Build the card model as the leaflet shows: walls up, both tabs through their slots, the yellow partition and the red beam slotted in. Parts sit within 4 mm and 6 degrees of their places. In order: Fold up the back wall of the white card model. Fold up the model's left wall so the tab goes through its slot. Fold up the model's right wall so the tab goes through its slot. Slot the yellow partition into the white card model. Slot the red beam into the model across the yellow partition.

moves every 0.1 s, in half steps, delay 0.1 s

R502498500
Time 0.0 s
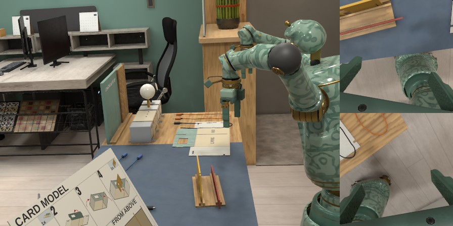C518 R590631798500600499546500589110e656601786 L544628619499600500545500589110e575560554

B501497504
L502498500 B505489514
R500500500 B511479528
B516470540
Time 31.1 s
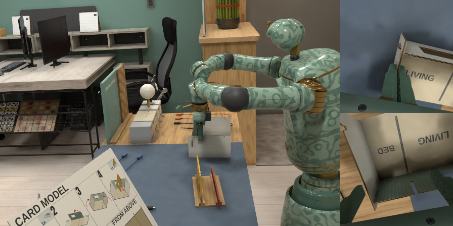C518 R525657713502600493486493401110e561603780 L518664668498600500513501599002e545601601

hold
hold
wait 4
R500498510494514499500 L500504500500500500520
R496496522489532498500 L502500499500500500524
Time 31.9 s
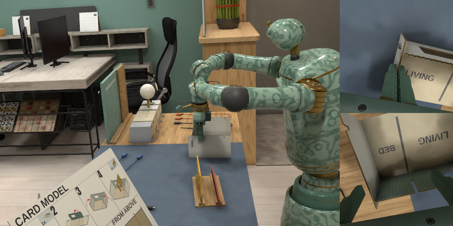C518 R525657714502600493486493401110e561603780 L518664668498600500513501599002e545601601

R489494537483550493500 L503480500
R486492546479564488500 L502458499500500500504e503484500
R485492552476572483500 L500448490500506500500
R485492555473574480500 L497452475499514498500
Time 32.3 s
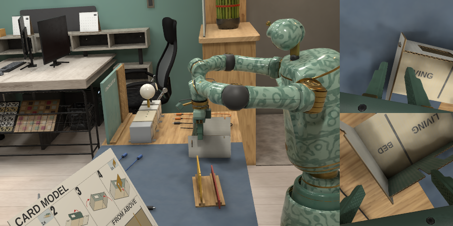C518 R523655721503598480452484414110e565608789 L518660668498600500513501599030e546600601

R483492556476574476500 L496468452499528498500
R485490555476574473500 L493484431500540500503
R484490550478570469500 L491492406500552500500
R484490548478562469500 L487494387497564500500
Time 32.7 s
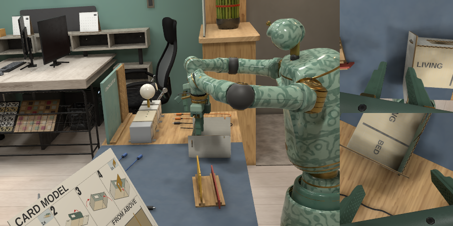C518 R519654733503592460411485458110e573615800 L517653658498600500532501595033e550599593

R489492537483546475500 L487494377497570500500
R496496525490530482500 L488492374497572500504
R498498511496514491500 L485492374497572500500
L485492374497572500500
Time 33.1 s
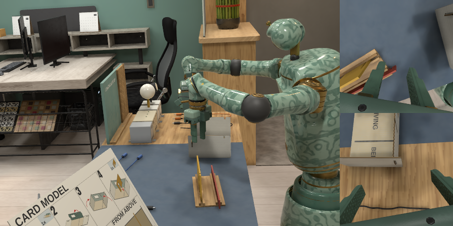C518 R516652742504585448400501494110e577619804 L514651632498600500574501567037e560605576

L486494378497570500500
L488494386497564500503
L491498406497552500500
L492504432497540500500
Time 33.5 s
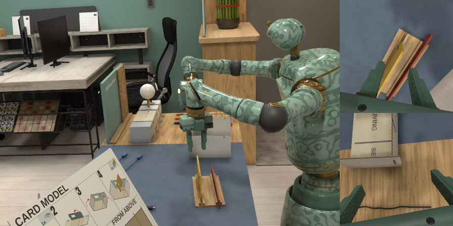C518 R516652742504585448400502495110e577619804 L511650606498600500598502521040e570609566

L494518460499524498500
L498526480500512500500
L500518493
hold
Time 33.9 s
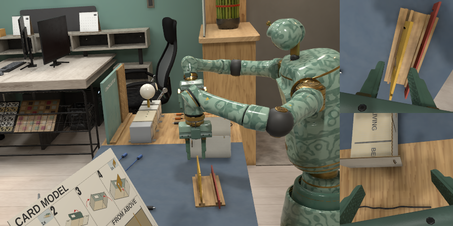C518 R516652742504585448400502495110e577619804 L510654595499600500600501500040e574612564

hold
L510506500500498500497
L514516500500498497485
L512528499
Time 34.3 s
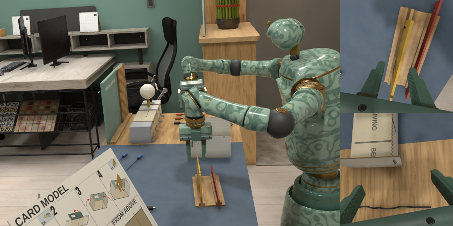C518 R516652742504585448400502495110e577619804 L510655595499600500600501501037e574613563

L504538499500498500495
L500538500
L500530500500500500500
L503516500
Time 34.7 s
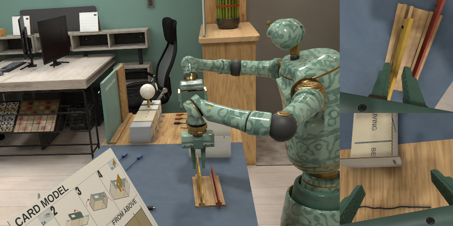C518 R516652742504585448400502495110e577619804 L511662595500600500600500502020e576615562

L503504500500500500480
hold
hold
hold
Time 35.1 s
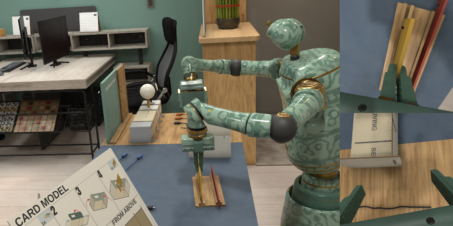C518 R516652742504585448400502495110e577619804 L511665595500600500600500501004e576616562

L500496500
L500480500
L501460502
L503444505
L504438509500496500500
